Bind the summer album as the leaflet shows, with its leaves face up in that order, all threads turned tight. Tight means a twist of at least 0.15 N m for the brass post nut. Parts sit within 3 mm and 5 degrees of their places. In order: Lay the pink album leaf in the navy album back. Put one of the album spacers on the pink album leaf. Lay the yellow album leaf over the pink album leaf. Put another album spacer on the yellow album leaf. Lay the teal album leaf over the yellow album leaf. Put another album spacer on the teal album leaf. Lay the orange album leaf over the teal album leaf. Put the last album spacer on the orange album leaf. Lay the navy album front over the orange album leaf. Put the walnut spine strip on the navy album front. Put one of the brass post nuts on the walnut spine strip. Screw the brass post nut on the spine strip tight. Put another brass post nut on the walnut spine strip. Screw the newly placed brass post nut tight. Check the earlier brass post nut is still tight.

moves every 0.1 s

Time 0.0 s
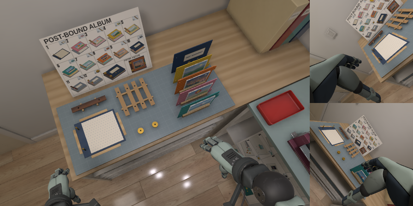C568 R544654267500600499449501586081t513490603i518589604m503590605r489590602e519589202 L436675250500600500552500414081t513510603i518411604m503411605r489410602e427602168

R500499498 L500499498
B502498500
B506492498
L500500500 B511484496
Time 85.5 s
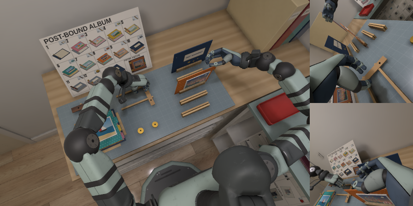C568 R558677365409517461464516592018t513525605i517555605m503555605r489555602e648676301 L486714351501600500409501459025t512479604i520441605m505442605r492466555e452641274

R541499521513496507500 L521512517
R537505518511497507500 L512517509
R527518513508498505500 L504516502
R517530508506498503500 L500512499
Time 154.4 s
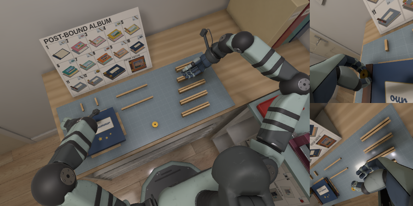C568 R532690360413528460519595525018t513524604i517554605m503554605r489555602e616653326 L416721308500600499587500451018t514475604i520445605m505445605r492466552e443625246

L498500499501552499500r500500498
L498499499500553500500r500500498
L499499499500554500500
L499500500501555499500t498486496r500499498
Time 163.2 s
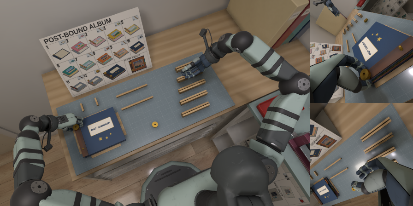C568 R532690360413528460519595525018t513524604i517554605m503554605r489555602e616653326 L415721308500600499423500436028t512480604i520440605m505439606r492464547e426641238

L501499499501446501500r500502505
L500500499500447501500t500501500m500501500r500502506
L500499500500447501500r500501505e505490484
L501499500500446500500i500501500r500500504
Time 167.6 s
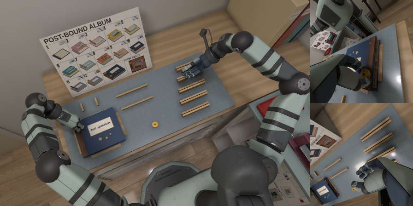C568 R532690360413528460519595525018t513524604i517554605m503554605r489555602e616653326 L415721308500600501410500544017t513475604i520445606m505446605r492464547e432653263

L501499499499534501500
L501499499499513501500
L501499499
Lt501488496i498510497
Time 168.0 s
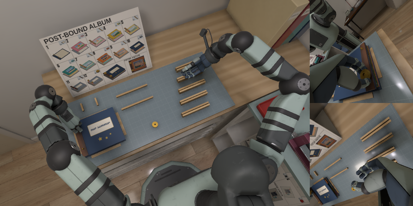C568 R532690360413528460519595525018t513524604i517554605m503554605r489555602e616653326 L415721308500600500428500569017t511475604i520445605m505446605r492464547e436655268

L501499499500499500500t501492498i499507498m500504499
L501499499500496500500t500497499i500503499m500502499
L500499499500491500500t500499500i500499500m500499500
L500499499500474500500t500500499
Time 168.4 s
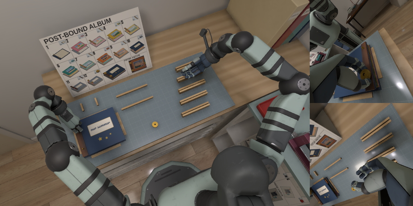C568 R532690360413528460519595525018t513524604i517554605m503554605r489555602e616653326 L415721308500600500423500564019t511476604i521444606m505445605r492464547e435655267

L500499499500456501500t500501500i500499500m500499500
L500499498500447501500
L500499498501446500500t501502501i500498500m500498500
L500499498501446500500t500504500i499496499m500496499
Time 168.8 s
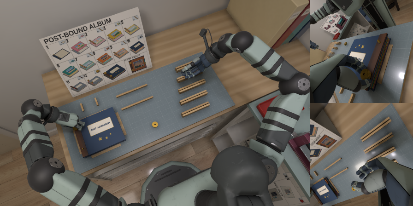C568 R532690360413528460519595525018t513524604i517554605m503554605r489555602e616653326 L415721308500600500400500495022t511478604i521442606m505443605r492464547e428648253

L501499498500446500500m500497500
L501499499500447500500t501503500i500498500r500501504
L501500499500447500500
L500500499500446501500i500501500r500501504e498489461
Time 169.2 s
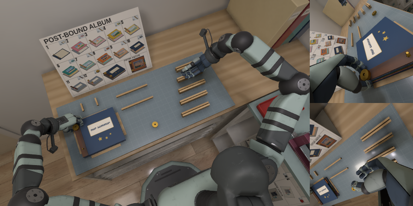C568 R532690360413528460519595525018t513524604i517554605m503554605r489555602e616653326 L415721308501600499436500423030t512481604i520439605m505440605r492465550e426639234

L500499499500446501500m501500500r500501505
L501499499500446501500
L501499500500446501500
L501499500500447501500
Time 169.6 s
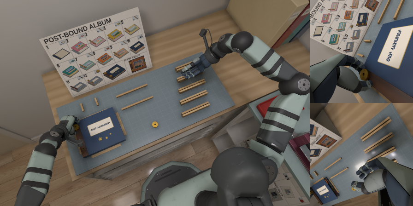C568 R531689360413528460519595525018t513524604i517554605m503554605r489555602e616653326 L415721308501600499514499401029t512482604i520440605m506440605r492466555e428634225

L501499500500448501500r500500501
L501499500500449501500e522485541
L501499501501449501500
L500499500501447501500
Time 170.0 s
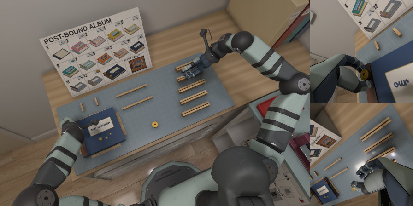C568 R532690360413528460519595525018t513524604i517554605m503554605r489555602e616653326 L415721308500600500580500440029t512482604i520440605m506440605r492466555e438627241

L501499500500446500500
L502499500500445500500
L501500500500446500500
L501500500500462500500
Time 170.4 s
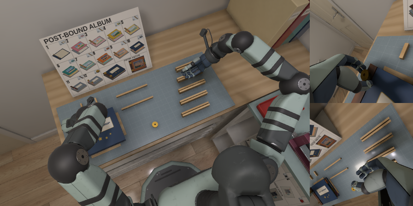C568 R532690360413528460519595525018t513524604i517554605m503554605r489555602e616653326 L416721308500600500600500508029t512482604i520440605m506440605r492466555e451630263

L501500500500484500500
L500500498
hold
hold
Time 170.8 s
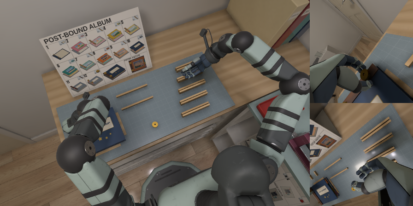C568 R532690360413528460519595525018t513524604i517554605m503554605r489555602e616653326 L416721308500600500595500532029t512482604i520440605m506440605r492466555e453632267

hold
Lt500497500i500502500m500503500
Lt500495500i500504500m500505500
L500499498500501500500t500495500m500505500
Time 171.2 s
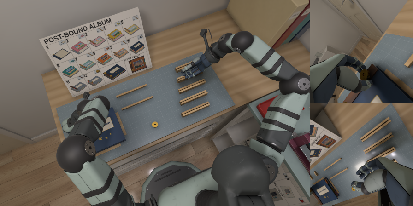C568 R532690360413528460519595525018t513524604i517554605m503554605r489555602e616653326 L416721309500600500595500531025t512480604i520441605m506442605r492466555e453632267

L500499498500502500500t500495500i500504500m500501500
L500500499500504500500t500496500i500504500
L500500499500509500500t500497499i499501500m500503499e494499494
L499500498500527500500t501491497i499503499m499507498r500500498
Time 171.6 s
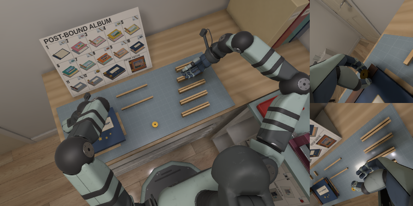C568 R532690360413528460519595525018t513524604i517554605m503554605r489555602e616653326 L416721308500600500597500524020t513477605i520444605m506443606r492466555e451631265

L499500498500545499500t501485495i499506498m499510497
L499500498500553499500t501484495i499507498r500500497
L499500498501554500500t500484495i499507498m500509497
L499500498501553500500r500500498
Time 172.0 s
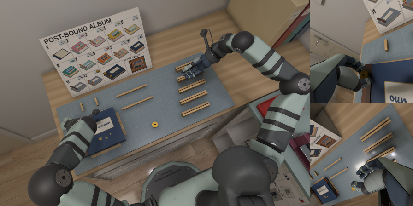C568 R532690360413528460519595525018t513524604i517554605m503554605r489555602e616653326 L416721308500600500587500451018t514476604i520445605m505445605r492466553e441626246

L498500498500552499500r500500498
L498500499500553499500t499484495r500500498e467523452
L498500499501554500500
L498500499501554500500r500500498
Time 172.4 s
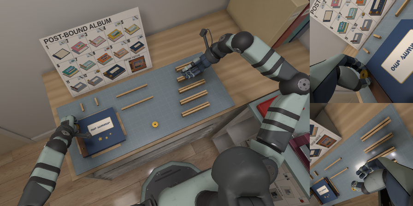C568 R532690360413528460519595525018t513524604i517554605m503554605r489555602e616653326 L416721308500600500525500403018t514476604i519446605m505445605r492466550e428634225

L498500500500555500500
L498499500500555500500
L498499500500555499500t498484495r500499498
L498500500500554499500
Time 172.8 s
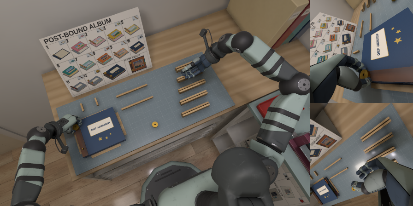C568 R532690360413528460519595525018t513524604i517554605m503554605r489555602e615653326 L415721308500600500445500416018t514476604i520446605m505445605r492466549e425640231

L499499500500554500500
L499499501500555500500
L500499501500555500500t497484495m500508497r499499499
L500499501500555500500
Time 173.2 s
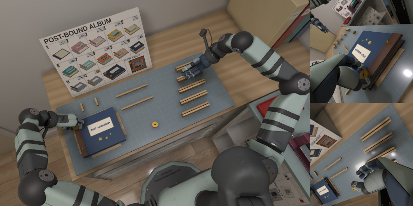C568 R531690360413528460519595525018t513524604i517554605m503554605r489555602e616653326 L415721308500600500401500484018t514475604i520445605m505445605r492465547e427646250

L501499501500554500500
L501499501500554500500
L502499501499552500500e522516536
L502499501499534501500
